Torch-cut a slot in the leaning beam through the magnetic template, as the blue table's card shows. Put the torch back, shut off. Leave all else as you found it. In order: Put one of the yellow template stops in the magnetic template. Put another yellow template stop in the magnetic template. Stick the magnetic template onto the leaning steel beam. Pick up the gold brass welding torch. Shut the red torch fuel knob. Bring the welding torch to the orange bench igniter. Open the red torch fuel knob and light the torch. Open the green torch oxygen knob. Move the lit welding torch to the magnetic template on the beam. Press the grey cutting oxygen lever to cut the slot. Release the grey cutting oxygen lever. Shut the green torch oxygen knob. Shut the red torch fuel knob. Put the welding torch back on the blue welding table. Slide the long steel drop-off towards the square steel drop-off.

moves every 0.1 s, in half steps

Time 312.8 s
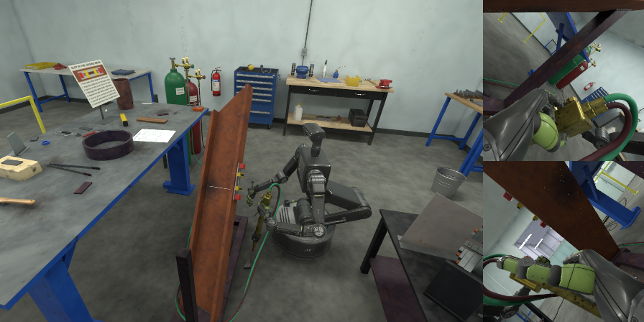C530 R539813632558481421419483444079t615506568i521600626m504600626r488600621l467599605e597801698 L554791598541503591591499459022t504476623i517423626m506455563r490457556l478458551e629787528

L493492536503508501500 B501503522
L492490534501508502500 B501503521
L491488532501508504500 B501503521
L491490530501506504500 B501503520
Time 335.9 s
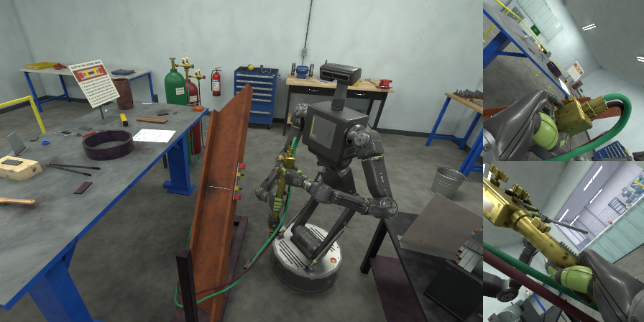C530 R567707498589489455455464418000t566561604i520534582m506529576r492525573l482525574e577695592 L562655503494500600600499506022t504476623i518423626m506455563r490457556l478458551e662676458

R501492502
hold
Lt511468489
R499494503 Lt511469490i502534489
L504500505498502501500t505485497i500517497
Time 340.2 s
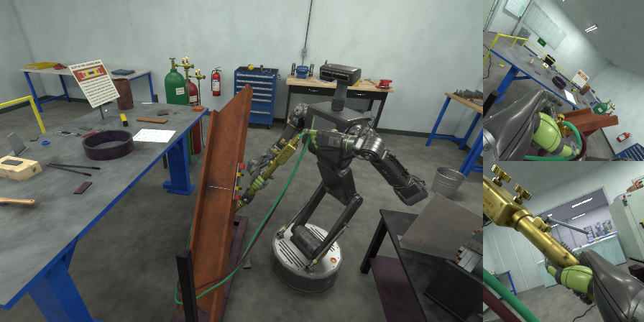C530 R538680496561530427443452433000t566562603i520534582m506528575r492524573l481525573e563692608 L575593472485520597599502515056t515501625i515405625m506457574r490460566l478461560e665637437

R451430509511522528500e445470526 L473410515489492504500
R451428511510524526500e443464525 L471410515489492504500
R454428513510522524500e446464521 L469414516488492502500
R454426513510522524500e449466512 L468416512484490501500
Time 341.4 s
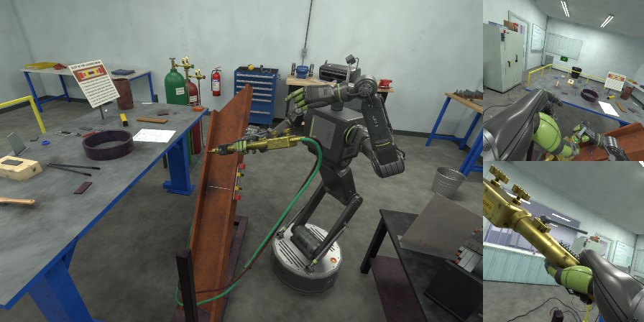C530 R507640500493561421451429449000t566561604i520534582m506528575r492524573l481525573e541677607 L552566468460560569591519537056t515501625i515405625m506457574r490460566l478461560e633608437

R469416516505522517500 L475514489473484502500
R472416517505522517500 L477514488472484503500
R474416517505520517500 L478516490472484503500
R475416514505520515500 L478516490473486502500
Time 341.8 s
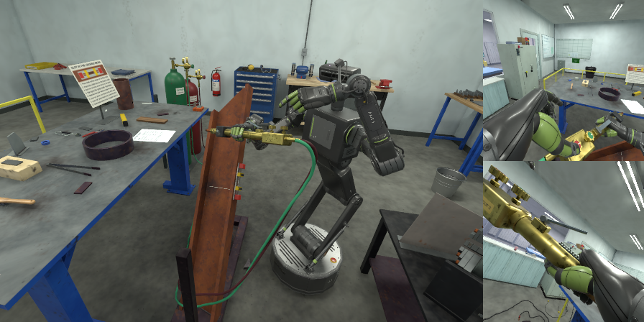C530 R499625503468561428458423453000t566561604i520533582m506528575r492524573l481525573e535669602 L546570464452572550586528542056t515501625i515405625m506457574r490460566l478461560e633606438

R478418516505520515500 L480516490476486503500
R480422515504520513500 L481514492476486503500
R483426514502518512500t497519487 L482514491478488503500
R487434512501516508500 L486512494482490502500
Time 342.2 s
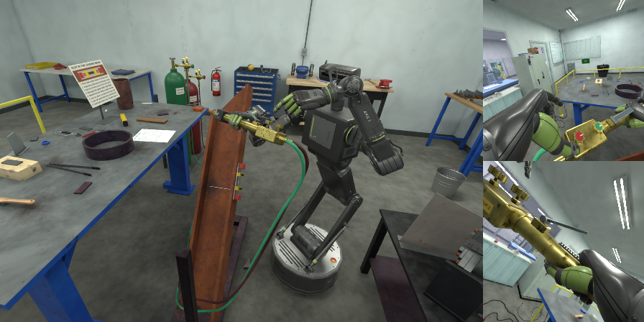C530 R493611505448558437465418454000t567560604i520533582m506528575r492524573l481525573e530661597 L541574460447578533582536544056t515501625i515405625m506457574r490460566l478461560e632605438

R491442511499512504500 L488510495484490501500
R495450510499510503500 L489506497486492502500
R497454509499508503500t494520489 L491504499488494502500
R497458511498508501500 L494504500490494501500
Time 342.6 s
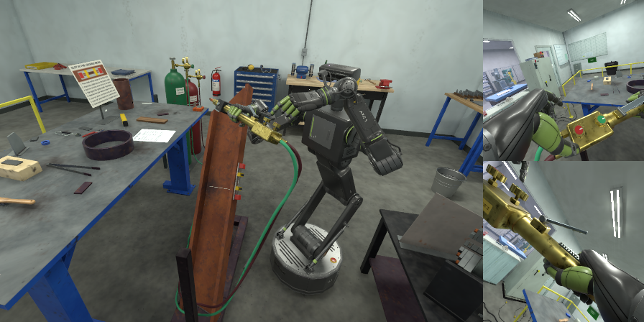C530 R491603505438554443470417454000t568560603i520533582m506528576r492524573l481525574e527655594 L538577458445581522579541545056t515501625i515405625m506457574r490460566l478461560e631605438

R499470511494504494500
L504498505
L504498505
R506488504493500485500
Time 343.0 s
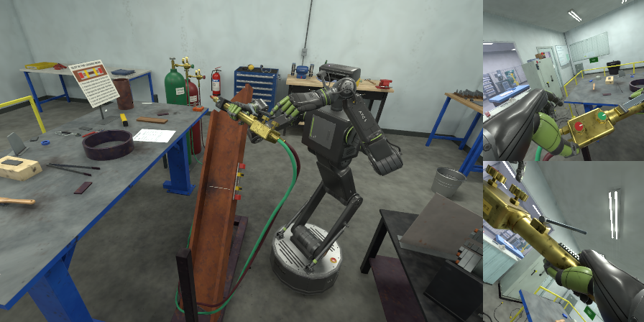C530 R490601506437553443469416455000t568559603i520533582m506528576r492525573l481525574e527653593 L538577458445581520578542545056t515501625i515405625m506457574r490460566l478461560e631605438

R506488504493500483500
hold
R504488507492498488500
R504488507492498488500
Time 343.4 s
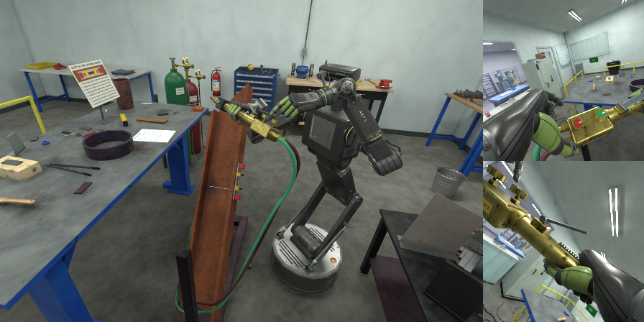C530 R490601506439555443467417455000t568560604i520533582m506528576r492525573l481525574e527653592 L538577458445581520578542545056t515501625i515405625m506457574r490460566l478461560e631605438

hold
R506488506492500488500
hold
hold
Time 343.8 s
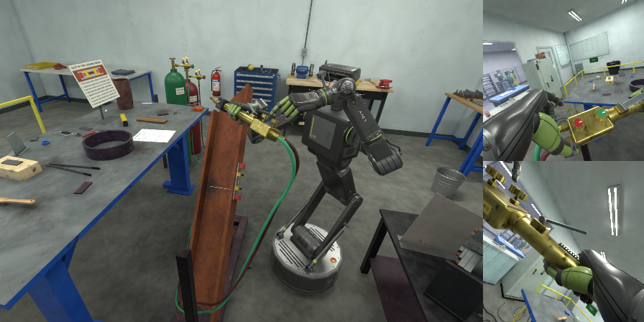C530 R490601506439555443467417456000t568559603i520533582m506528576r492525573l481525574e527654592 L538577458445581520578542545056t515501625i515405625m506457574r490460566l478461560e631605438

L506496504
hold
hold
hold
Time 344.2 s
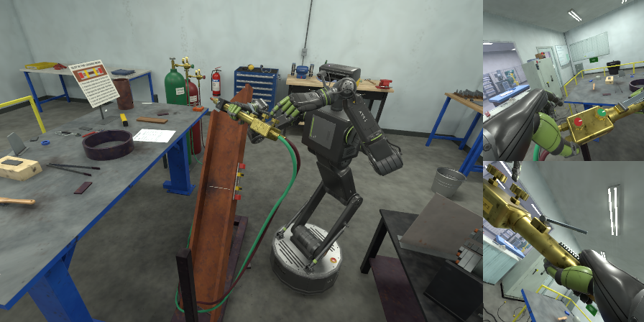C530 R490601506439555443467417456000t568560604i520533582m506528576r492525573l481525574e527654592 L538577458445581520578542545056t515501625i515405625m506457574r490460566l478461560e631605438

hold
hold
hold
hold
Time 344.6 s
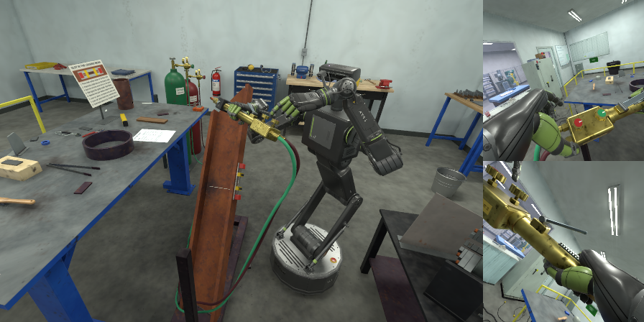C530 R490601506439555443467417456000t568559603i520533582m506528576r492525573l481525574e527654592 L538577458445581520578542545056t515501625i515405625m506457574r490460566l478461560e631605438

hold
hold
hold
hold
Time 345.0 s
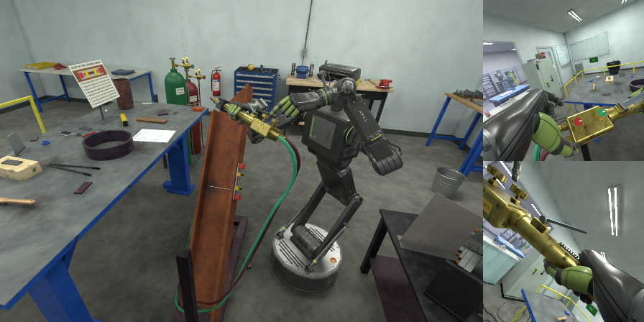C530 R490601506439554443467417456000t568559604i520533582m506528576r492525573l481525574e527654592 L538577458445581520578542545056t515501625i515405625m506457574r490460566l478461560e631605438

hold
hold
hold
hold
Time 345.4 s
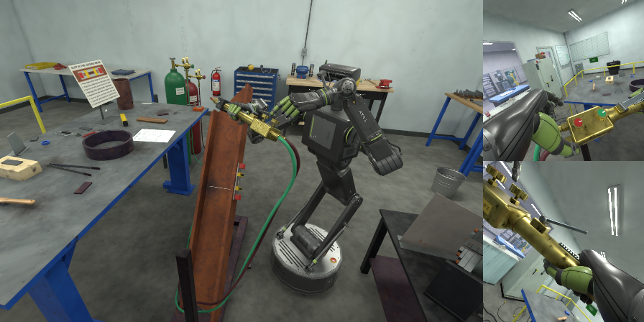C530 R490601506439555443467417456000t568559604i520533582m506528576r492525573l481525574e527654592 L538577458445581520578542545056t515501625i515405625m506457574r490460566l478461560e631605438

hold
hold
hold
L499512509499500503500
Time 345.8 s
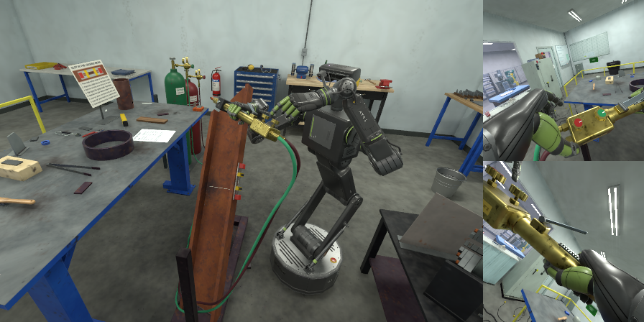C530 R490601506439554443467417456000t569559603i520533582m506528576r492525573l481525574e527654592 L538577458445581520578542545056t515501625i515405625m506457574r490460566l478461560e631605438

L491526511499500504500
L487534512499498504500
L487536512499498504500
L484536516
